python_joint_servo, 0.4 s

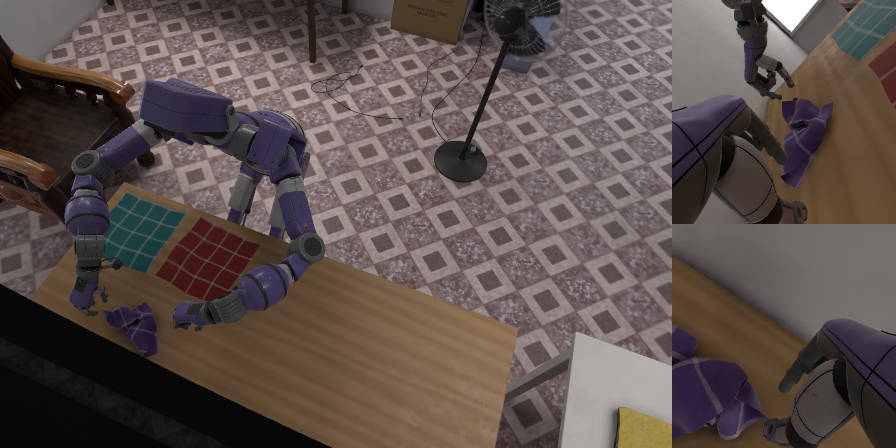R joints 115 28 -81 75 54 -67 51, 694 -112 869, 0 0 -100, 100 1 0, 17, tips 15 25 124, 15 69 126, 6 44 74, -10 40 66. L joints 92 45 -43 79 100 -68 -62, 628 182 907, 30 -19 -93, -18 95 -25, 25, tips 15 -19 124, 15 -75 126, 7 -43 74, -10 -40 66. Torso joints 327. Base. Camera 826 741 2184, -47 -22 -86, -44 90 1
right.servo_j([2.007, 0.497, -1.420, 1.315, 0.944, -1.175, 0.882])
right.gripper.move(0.017)
right.move_thumb(0.015, 0.025, 0.124)
right.move_index(0.015, 0.069, 0.126)
right.move_middle(0.006, 0.044, 0.074)
right.move_ring(-0.010, 0.040, 0.066)
left.servo_j([1.611, 0.784, -0.748, 1.387, 1.739, -1.187, -1.090])
left.gripper.move(0.025)
left.move_thumb(0.015, -0.019, 0.124)
left.move_index(0.015, -0.075, 0.126)
left.move_middle(0.007, -0.043, 0.074)
left.move_ring(-0.010, -0.040, 0.066)
torso.move(0.327)
base.move(0.000, 0.000, 0.000)

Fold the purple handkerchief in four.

right.servo_j([1.970, 0.489, -1.446, 1.283, 0.921, -1.118, 0.889])
right.move_ring(-0.010, 0.040, 0.065)
left.servo_j([1.609, 0.783, -0.748, 1.386, 1.739, -1.186, -1.092])
left.move_middle(0.007, -0.043, 0.073)
torso.move(0.328)
